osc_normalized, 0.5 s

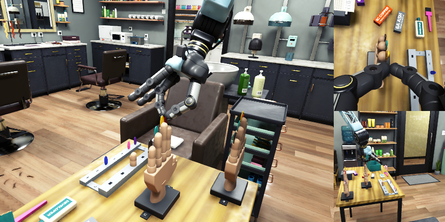R 661 -10 272, 10 57 -81, 99 0 12, 0, tips 0 -10 175, 30 103 174, 0 9 177, -30 109 170. Base. Camera 377 466 493, 48 -80 -37, -85 -53 5

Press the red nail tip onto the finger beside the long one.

[-0.008, 0.004, -0.068, 0.000, 0.000, 0.000, 1.00, 0.000, 0.000, 0.000, 0.000, 0.000, 0.000, 0.000, 0.000, 0.000, 0.000, 0.000, 0.000, 0.000, 0.000, 0.000]
